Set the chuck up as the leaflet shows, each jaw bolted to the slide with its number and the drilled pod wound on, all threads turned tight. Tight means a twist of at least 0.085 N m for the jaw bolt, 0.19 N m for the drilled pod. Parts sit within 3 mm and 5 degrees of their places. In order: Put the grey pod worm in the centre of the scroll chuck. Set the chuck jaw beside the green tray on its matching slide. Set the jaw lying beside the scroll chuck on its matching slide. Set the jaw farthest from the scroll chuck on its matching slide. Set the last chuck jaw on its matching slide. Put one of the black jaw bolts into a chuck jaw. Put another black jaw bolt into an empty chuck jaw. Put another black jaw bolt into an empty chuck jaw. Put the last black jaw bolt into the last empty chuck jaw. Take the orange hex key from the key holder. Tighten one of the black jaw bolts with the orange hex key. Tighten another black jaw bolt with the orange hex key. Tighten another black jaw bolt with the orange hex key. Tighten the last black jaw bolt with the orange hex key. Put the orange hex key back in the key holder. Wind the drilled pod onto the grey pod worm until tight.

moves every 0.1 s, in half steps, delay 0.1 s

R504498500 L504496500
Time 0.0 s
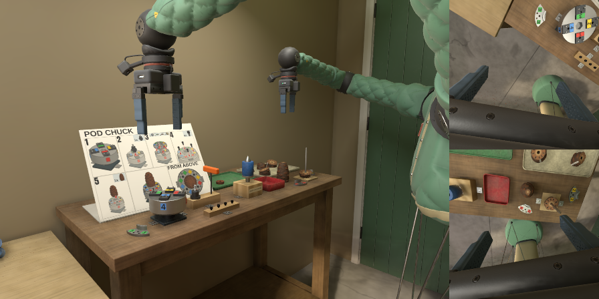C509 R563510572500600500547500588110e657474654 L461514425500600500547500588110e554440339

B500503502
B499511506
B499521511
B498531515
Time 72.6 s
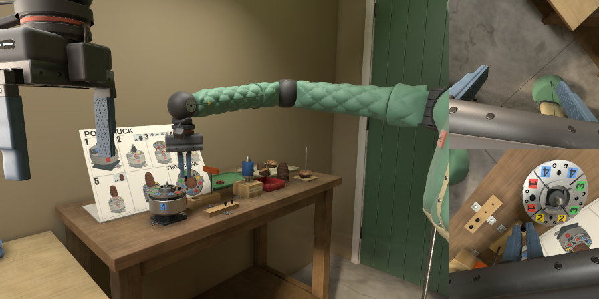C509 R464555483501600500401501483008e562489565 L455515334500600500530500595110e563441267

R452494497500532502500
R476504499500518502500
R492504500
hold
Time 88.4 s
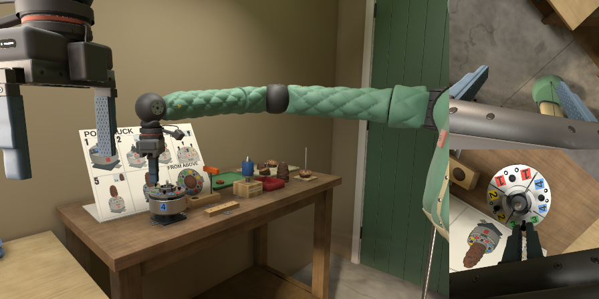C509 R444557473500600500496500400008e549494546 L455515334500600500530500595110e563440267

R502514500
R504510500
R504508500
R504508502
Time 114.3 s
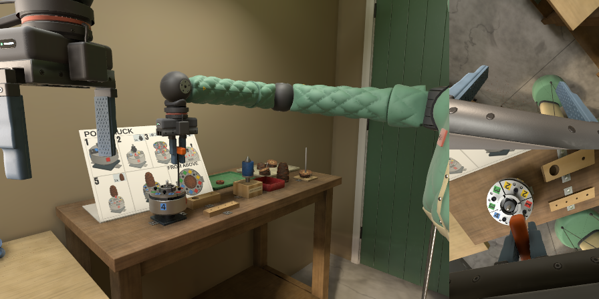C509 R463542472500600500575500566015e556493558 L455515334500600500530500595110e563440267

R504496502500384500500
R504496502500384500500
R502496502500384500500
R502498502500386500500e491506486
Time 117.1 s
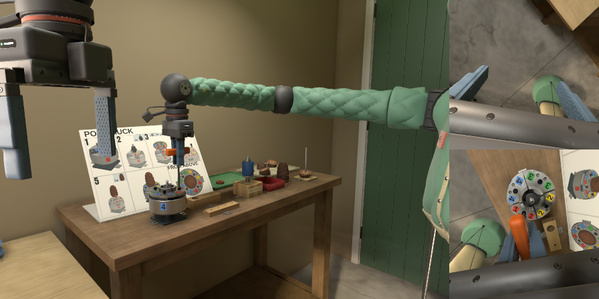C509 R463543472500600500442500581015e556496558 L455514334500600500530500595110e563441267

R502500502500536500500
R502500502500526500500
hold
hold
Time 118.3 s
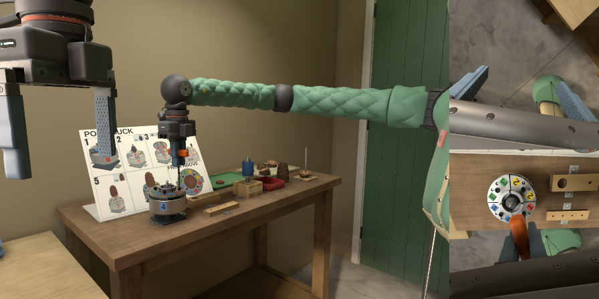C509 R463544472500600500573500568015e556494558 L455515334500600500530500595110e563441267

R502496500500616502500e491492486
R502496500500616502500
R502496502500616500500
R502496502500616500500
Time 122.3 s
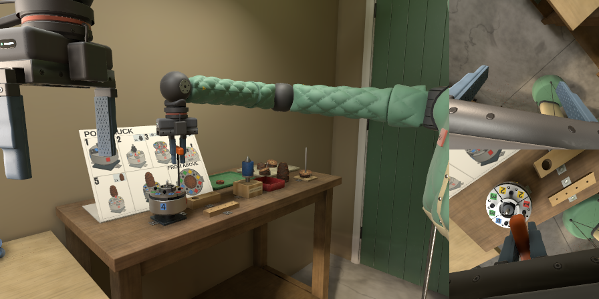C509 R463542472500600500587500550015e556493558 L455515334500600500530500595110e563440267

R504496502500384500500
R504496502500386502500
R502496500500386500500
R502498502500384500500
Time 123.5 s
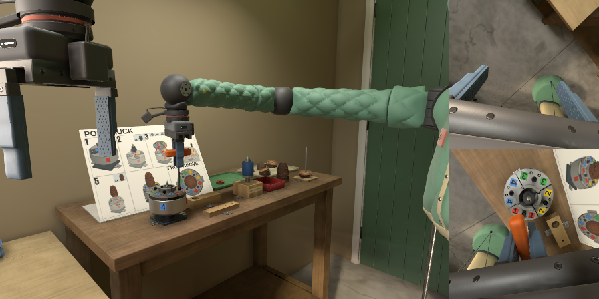C509 R463544472500600500455500590015e556497558 L455514334500600500530500595110e563440267

R502498502498594500500e493498490
R502496502498616500500
R502496502500618500500
R502496500500618500500
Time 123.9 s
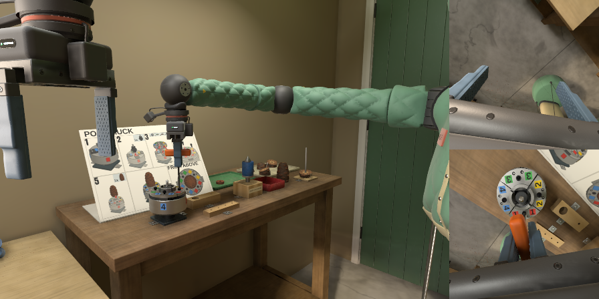C509 R463544472500600500506500600015e556495558 L455514334500600500530500595110e563440267

R502496500500618502500
R504496502500618502500
R504496502500616500500
R502496502500618500500e491498486
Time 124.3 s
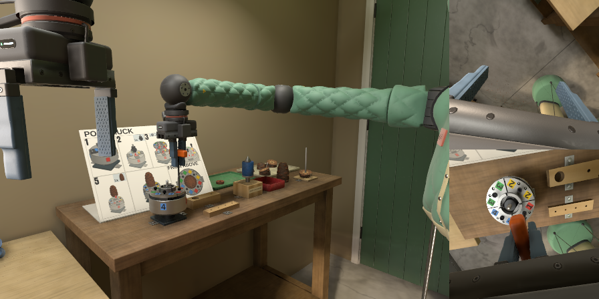C509 R463544472499600500584501554015e556495558 L455515334500600500530500595110e563440267

R502498502500616500500
R502498500500616500500
R502498502500616500500
R502498500500618500500e493496488
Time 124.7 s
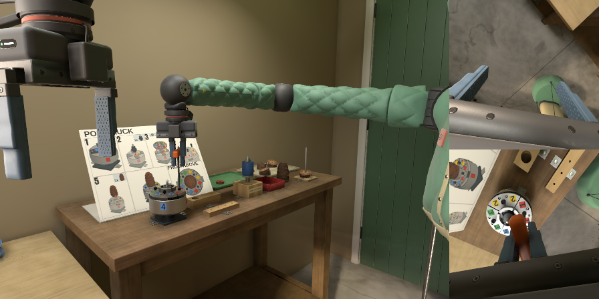C509 R463544472500600500599500485015e556493558 L455514334500600500530500595110e563440267

R502496502498618502500
R502496502500620502500
R502496502500618502500
R502496500500618500500
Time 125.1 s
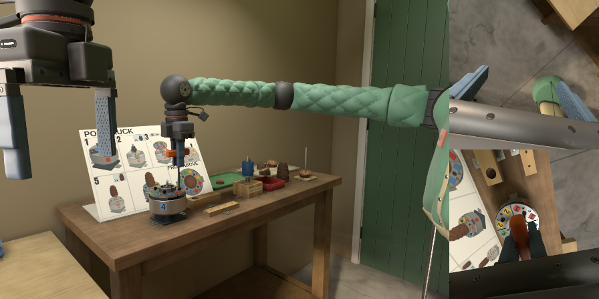C509 R463544472500600500555500417015e557491558 L455515334500600500530500595110e563440267

R502498500500616502500e493494488
R502498502500618502500
R502496502500618502500
R502496502500618500500
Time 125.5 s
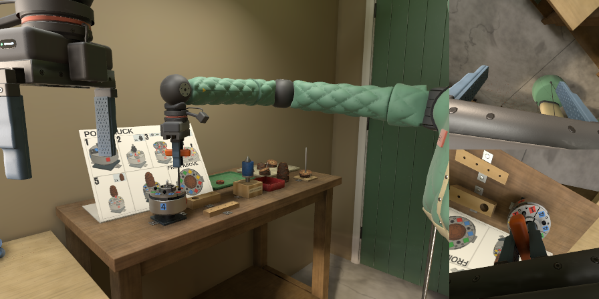C509 R463544472500600500475500403015e557489558 L455515334500600500530500595110e563440267

R502496502500618500500
R502496502500616502500e493492488
R504496502500616502500
R504496502500614502500
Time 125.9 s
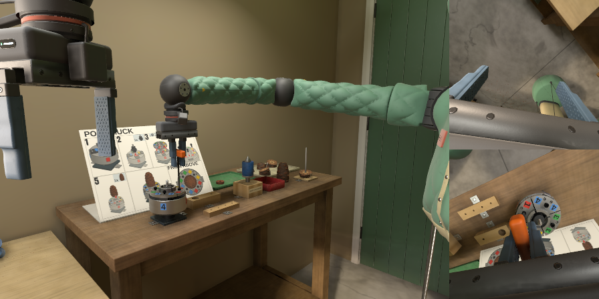C509 R463544472500600500411500454015e557487558 L455515334500600500530500595110e563440267

R502492502500578500500
R502486502500530500500
R502486502500466500500
R504490500500418502500
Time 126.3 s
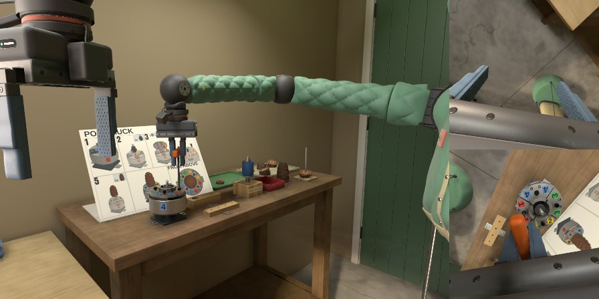C509 R463543472500600500400500507015e557485557 L455515334500600500530500595110e563440267

R504494500500392500500
R502496502500386500500
R502498502500386500500e489516489
R502498502500388500500
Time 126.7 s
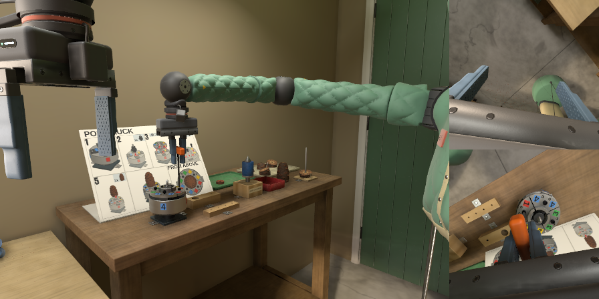C509 R463542472500600500418500443015e557487558 L455514334500600500530500595110e563440267

R504496500500384500500
R504496500500386500500
R502496500500386502500
R502498502500386500500
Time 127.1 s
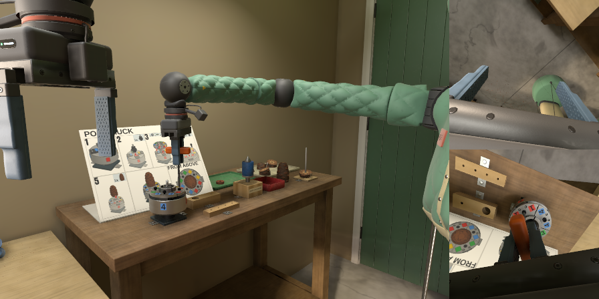C509 R463542472500600500485500401015e557489558 L455515334500600500530500595110e563440267

R504498502500384500500
R504496502500384500500
R502496502500386500500e491510488
R502496500500386500500
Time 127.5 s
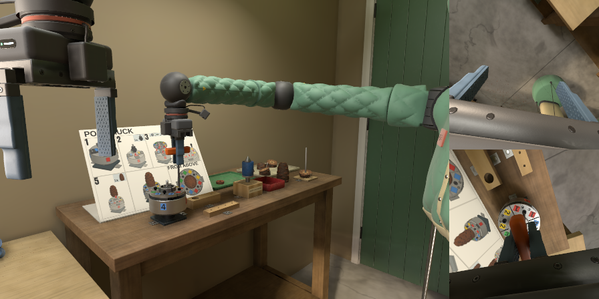C509 R463542472500600500562500421015e557491558 L455515334500600500530500595110e563440267

R504496500500386500500
R504496502500386500500
R502498502500384500500
R502498502500384500500
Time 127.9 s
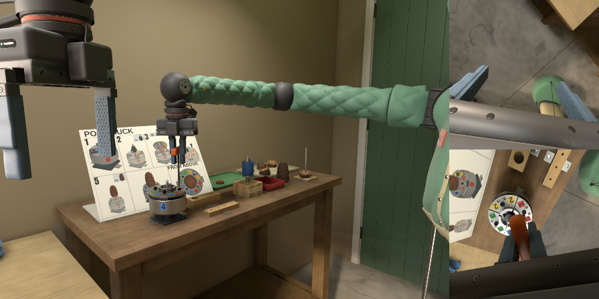C509 R463542472500600500600500490015e556492558 L455515334500600500530500595110e563440267

R504498502500386500500
R504496502500388500500
R504496500500384500500e493508490
R504496500500386500500
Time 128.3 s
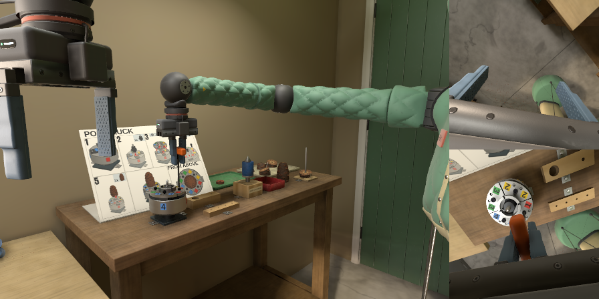C509 R463542472500600500568500573015e556495558 L455515334500600500530500595110e563440267

R502496502500384500500
R502496502500384500500
R502496502500384500500
R504496502500386500500
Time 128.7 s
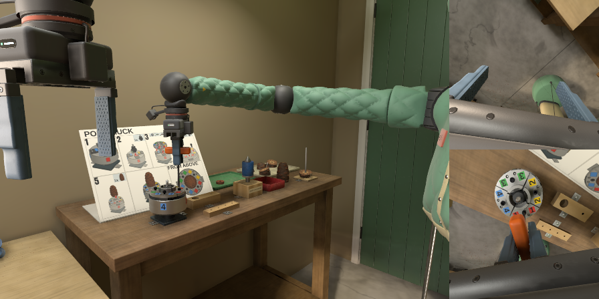C509 R463542472500600500503500600015e556495558 L455515334500600500530500595110e563440267

R504502502500414500500
R502508502500470502500
R502510502500512502500
hold
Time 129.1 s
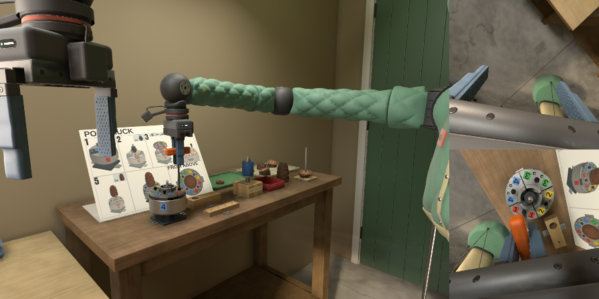C509 R463543472500600500450500586015e556497558 L455514334500600500530500595110e563440267

R502500500
hold
hold
R502498502500548500500e491498486
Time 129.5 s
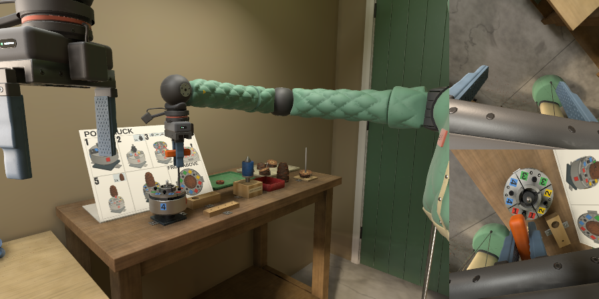C509 R463544472500600500455500589015e556497558 L455514334500600500530500595110e563440267

R502496502500594500500
R502496502500616500500
R502496500500614502500
R502496502500614502500
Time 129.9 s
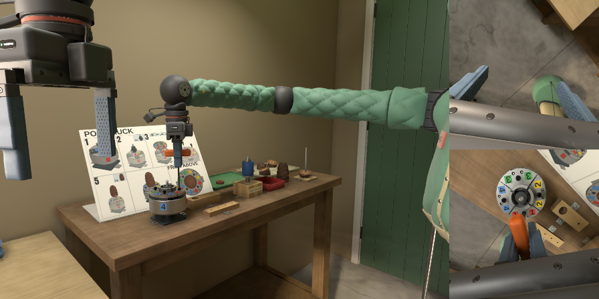C509 R463544472501600500515500599015e556496558 L455515334500600500530500595110e563441267

R502496502500618502500
R502496502498616502500
R502496502500616502500
R502496502500618500500e493496490
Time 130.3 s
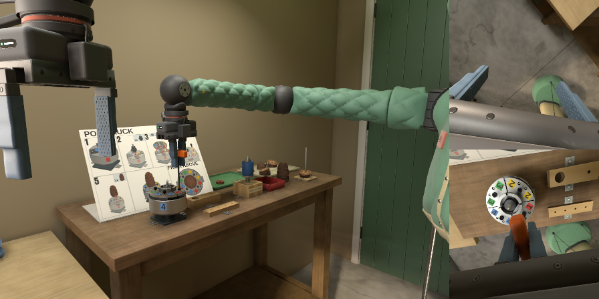C509 R463544472500600500583500556015e556495558 L455514334500600500530500595110e563441267

R502496500500618500500
R502496500500618502500
R504498500500614502500
R502498502498616500500
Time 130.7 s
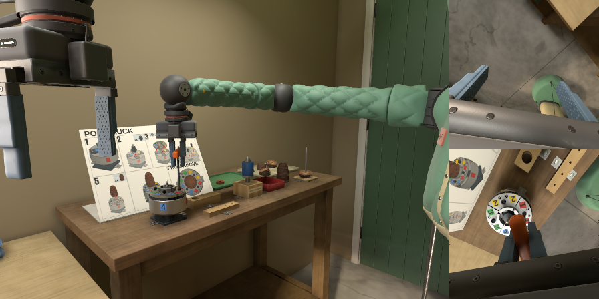C509 R462544472500600500599500486015e556494558 L455515334500600500530500595110e563440267

R502498500498616500500
R502498500500616500500e491498486
R502498500500618502500
R502496502500616502500
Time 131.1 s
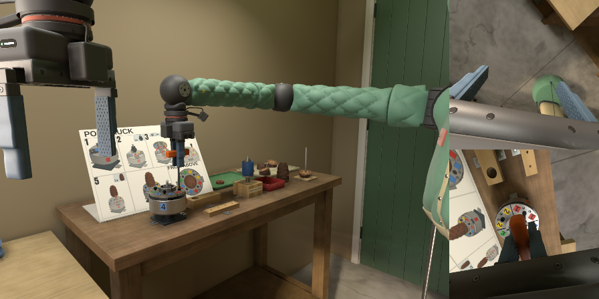C509 R463544472500600500557500418015e556492558 L455514335500600500530500595110e562440267

R502496502498616502500
R502496502498616502500e493498490
R502498502500614500500
R502498502500618500500
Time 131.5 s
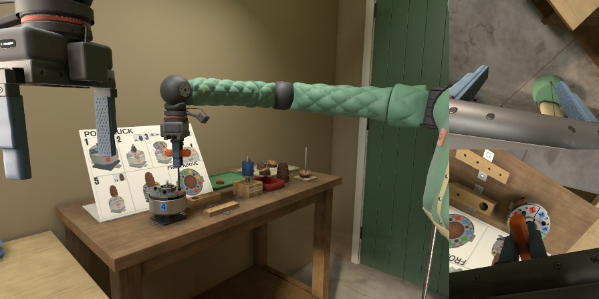C509 R463544472500600500469500405015e557490558 L455515334500600500530500595110e563440267

R502498500500620500500
R502496502500618502500e493492488
R502496502500588502500
R502496502500544500500
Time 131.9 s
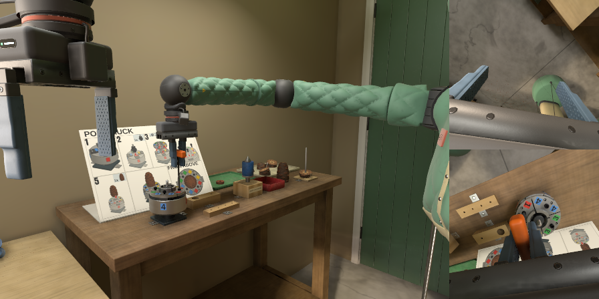C509 R462544472500600500413500450015e557489558 L455514334500600500530500595110e563440267

hold
hold
R504496502498506502500
R504498502500530502500
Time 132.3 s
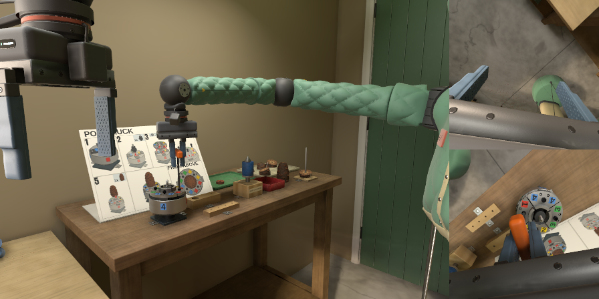C509 R462544472500600500406500467015e557488558 L455515334500600500530500595110e563440267

R502498500500550500500
R502498500500542500500
hold
hold
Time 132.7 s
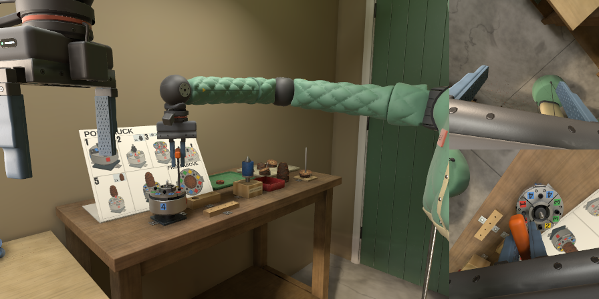C509 R463544472500600500400500490015e557487558 L455514334500600500530500595110e563440267

hold
R502496502498496500500
R502494502498490500500
R502486502500490500500
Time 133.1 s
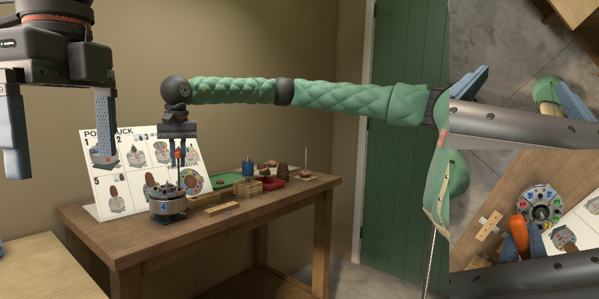C509 R463544472500600500401500488015e557487558 L455515334500600500530500595110e563440267

R502474500500488502500
R504472500500454502500
R504478502500412500500
R500488500500390500500
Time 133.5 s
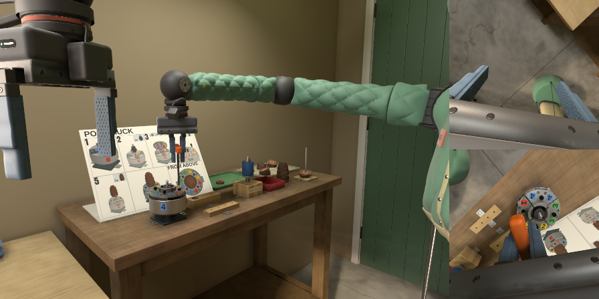C509 R463541472500600500407500464015e557486558 L455514334500600500530500595110e563440267

R496494496500388500500
R494498492500386500500
R491498490500384502500e481514475
R489498489500384502500e480512473
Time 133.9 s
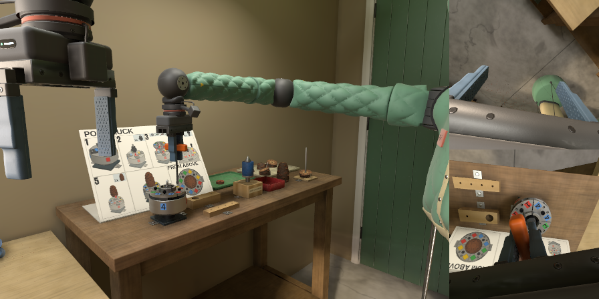C509 R461540471500600500461500408015e556489556 L455515334500600500530500595110e563440267

R489496487500384502500e478512469
R487496487500386500500
R485496487500382500500
R485498487500382500500
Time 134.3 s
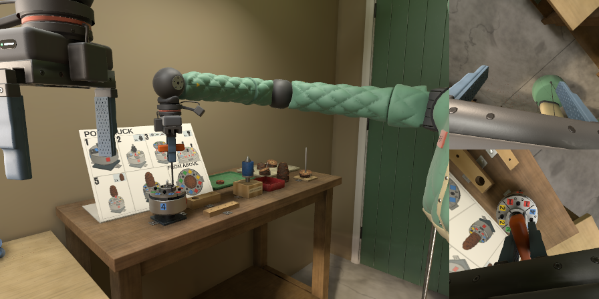C509 R458540468500600500540500408015e554490553 L455515334500600500530500595110e563441267

R487498485500382502500
R489496487500386502500
R491494488500386500500
R492496492500386500500
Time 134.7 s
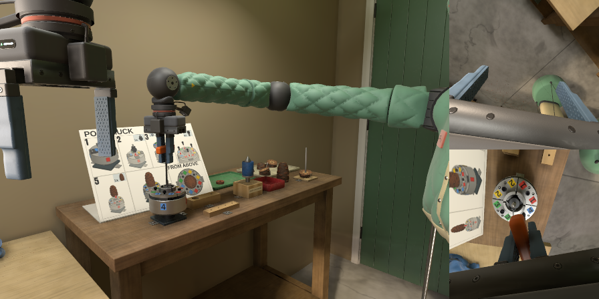C509 R455540464500600500597500477015e550492549 L455515334500600500530500595110e563441267

R494498494500384500500
R498498496500386500500
R502498498500384500500e491508484
R502502500500384500500
